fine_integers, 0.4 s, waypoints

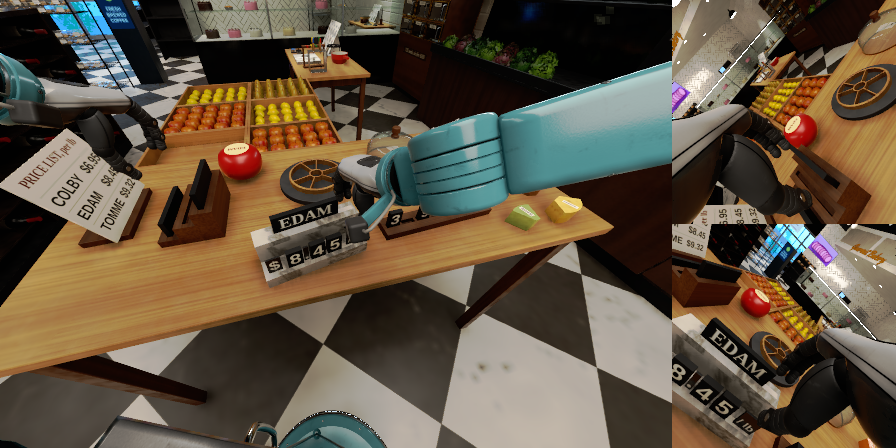R 465 28 178, 20 12 -97, 81 53 24, 46, tips 15 16 125, 21 78 126, 4 78 126. L 458 370 254, 19 4 -98, -98 -6 -20, 54, tips 15 -12 124, 21 -81 126, 4 -82 125. Base. Camera 173 11 447, 68 10 -73, 14 -99 0
46479,2754,17801,14345,26383,3094,4641,1484,1639,12451,2137,7763,12550,443,7798,12550,45777,36991,25398,-21637,20354,-1655,5412,1477,-1236,12449,2071,-8131,12571,382,-8163,12532,0,0,0

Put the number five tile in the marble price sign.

44500,-2944,21850,14376,26400,3015,5472,1488,1195,12446,2061,8159,12543,446,8194,12542,45762,36971,25368,-21705,20278,-1631,5433,1483,-1210,12448,2068,-8152,12572,385,-8170,12527,15,-25,0
